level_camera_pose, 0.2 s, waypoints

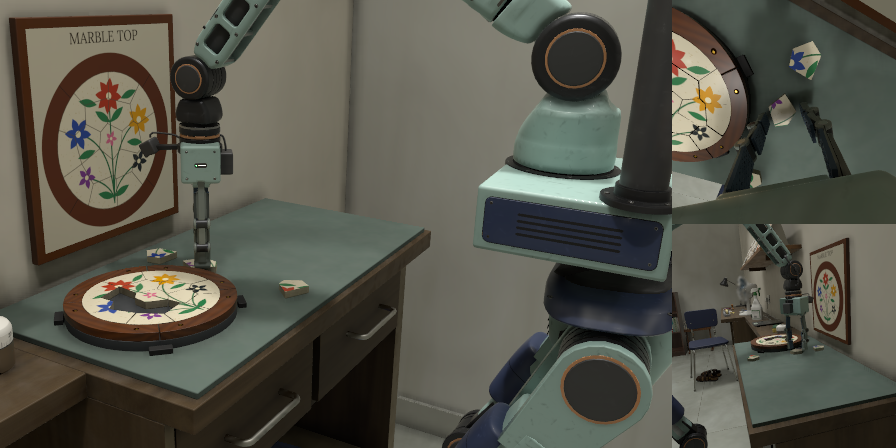R -206 421 1150, 0 100 1, -18 -1 98, 55. Base. Camera 468, 1 31 95, 100 -4 0
R448605538500600501482499598055 B500500500

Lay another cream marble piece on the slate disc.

R448607538499600501481499598055
